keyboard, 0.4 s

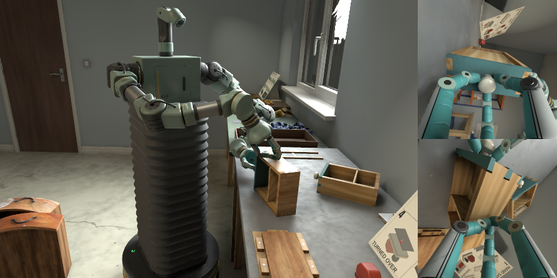R 236 375 949, 57 82 4, 82 -57 7, 0, tips 0 0 142, 6 7 146, -4 8 147. L 210 465 1053, 27 0 -96, 63 -76 17, 27, tips 0 22 145, 20 -12 145, -16 -10 145. Base. Camera 1365, 0 31 95, 100 -1 0

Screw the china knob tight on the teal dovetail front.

R> z22 thumb 0 -9 8 index 10 6 14 middle -10 7 13 L> k5 j16 z4 thumb 0 2 1 index 0 0 1 middle -4 -2 1
